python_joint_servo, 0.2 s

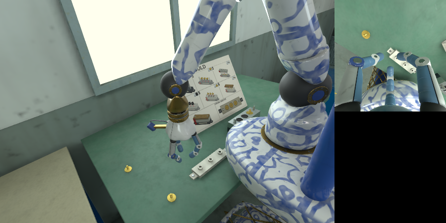R joints -54 18 0 130 -1 33 133, 256 271 937, 0 -2 -100, 22 -97 2, 35, tips 0 -25 146, 22 13 146, -22 12 146. Torso joints 577. Base. Camera -94 533 1375, 72 -46 -52, -59 -80 -12
arm.servo_j([-0.951, 0.319, 0.002, 2.273, -0.021, 0.571, 2.315])
arm.gripper.move(0.035)
arm.move_thumb(0.000, -0.025, 0.146)
arm.move_index(0.022, 0.013, 0.146)
arm.move_middle(-0.022, 0.012, 0.146)
torso.move(0.577)
base.move(0.000, 0.000, 0.000)

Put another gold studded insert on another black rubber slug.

arm.servo_j([-1.041, 0.425, 0.027, 2.166, -0.015, 0.561, 2.397])
arm.move_index(0.023, 0.013, 0.146)
